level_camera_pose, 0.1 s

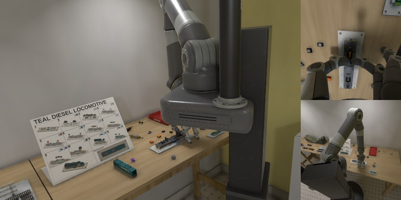R 110 555 1177, 1 100 1, 62 1 -78, 6, tips 0 -19 158, 30 94 176, 0 10 161, -30 97 176. Base. Camera 596, -3 29 96, 100 9 0
R528639544501600501562501422006t500500500i500500500m500500500r500500500 B500500500

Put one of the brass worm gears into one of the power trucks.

R527638544501600501563501422012t500496500m500504500
